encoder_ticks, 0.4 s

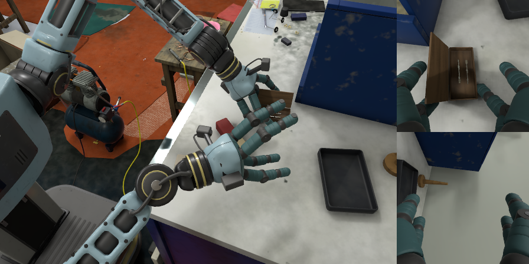R joints 77 -1 -67 73 8 -31 50, 639 204 178, 75 66 3, -10 8 99, 112, tips 19 -66 131, 19 66 131, -19 66 131, -19 -66 131. L joints -17 138 -3 106 103 -22 131, 577 413 28, 67 7 -74, 11 -99 0, 98, tips 19 57 131, 19 -57 131, -19 -28 133, -19 28 133. Torso joints 373. Camera 652 -134 611, -28 56 -78, 92 38 -6
2924,2037,1286,2881,2139,1697,2617,112,19,-66,131,19,66,131,-19,66,131,-19,-66,131,1859,3615,2017,3250,3220,1800,3536,98,19,57,131,19,-57,131,-19,-28,133,-19,28,133,373

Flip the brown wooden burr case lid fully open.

2925,2036,1286,2878,2141,1698,2617,112,19,-66,131,19,66,131,-19,66,131,-19,-66,131,1855,3635,2012,3263,3109,1769,3727,98,19,58,132,19,-57,132,-19,-27,132,-19,26,132,373
